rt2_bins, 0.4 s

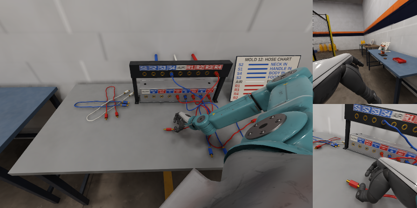R 384 -441 866, 37 31 -88, 74 -67 8, 14, tips 17 26 106, 17 68 108, 6 43 74. L 394 476 1064, 68 -21 -70, -52 -82 -25, 72, tips 15 12 123, 16 -106 124, 6 -44 74. Base. Head -42 42. Camera 106 -56 1449, 55 -50 -67, -67 -74 0

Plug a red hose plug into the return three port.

0 129 128 122 127 128 128 216 128 128 128 128 128 128 128 128 128 128 128 128 128 128 128 64 128 128 128 128 128 128 128 128 128 128 128 128 128 128
